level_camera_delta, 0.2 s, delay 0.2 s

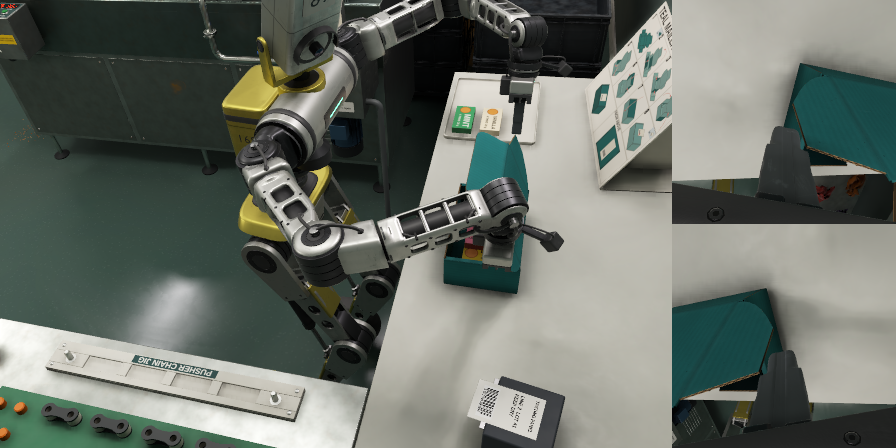R 198 882 766, 8 96 28, -26 29 -92, 0. L 307 881 1146, -8 95 -29, -26 -30 -92, 0. Base. Camera 1072, -8 70 71, 99 11 0

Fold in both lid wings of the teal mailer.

R502500512500500500500 L496501489 B500500500
